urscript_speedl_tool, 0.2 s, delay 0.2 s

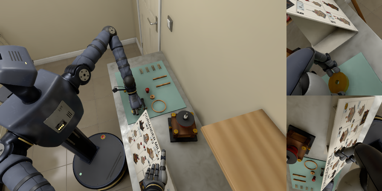R 26 645 146, 17 24 96, -10 97 -23, 96, tips 15 -12 123, 21 106 124, 4 106 125, -13 107 122, -28 104 102. L -126 956 548, 0 100 0, -31 0 95, 35, tips 15 -20 124, 24 -70 125, 6 -71 125, -10 -40 60, -21 -40 54. Base. Camera 1019, -6 82 57, 100 7 0

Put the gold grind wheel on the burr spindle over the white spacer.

speedl(in_tool([0.000, 0.000, 0.000, 0.00, 0.00, 0.00]), a=5) # right
rq_move(0) # right
set_thumb([0.000, 0.000, 0.000]) # right
set_index([0.000, 0.000, 0.000]) # right
set_middle([0.000, 0.000, 0.000]) # right
set_ring([0.000, 0.000, 0.000]) # right
set_little([0.000, 0.000, 0.000]) # right
speedl(in_tool([-0.167, -0.155, -0.163, -0.01, 0.00, -0.30]), a=5) # left
rq_move(202) # left
set_thumb([0.000, 0.000, 0.000]) # left
set_index([0.000, 0.000, 0.000]) # left
set_middle([0.000, 0.000, 0.000]) # left
set_ring([0.000, -0.003, -0.005]) # left
set_little([-0.002, -0.005, -0.005]) # left
set_base([0.000, 0.000, 0.00])
